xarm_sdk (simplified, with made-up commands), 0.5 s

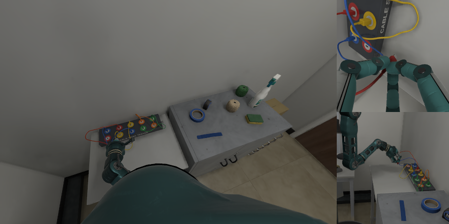R 424 218 128, 48 25 -84, -88 16 -45, 4, tips 0 -14 151, -2 -1 146, -12 7 151. Base. Camera 102 -17 811, 59 -14 -79, -23 -97 0
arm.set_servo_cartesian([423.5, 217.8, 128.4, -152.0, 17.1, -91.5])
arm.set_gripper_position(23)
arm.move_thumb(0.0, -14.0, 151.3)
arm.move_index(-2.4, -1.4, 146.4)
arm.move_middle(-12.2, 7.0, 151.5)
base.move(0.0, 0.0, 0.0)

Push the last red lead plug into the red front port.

arm.set_servo_cartesian([439.6, 228.0, 135.9, -131.3, 22.0, -78.1])
arm.set_gripper_position(0)
arm.move_thumb(0.0, -4.1, 146.3)
arm.move_index(-6.4, -3.4, 143.4)
arm.move_middle(-0.3, -1.9, 143.7)
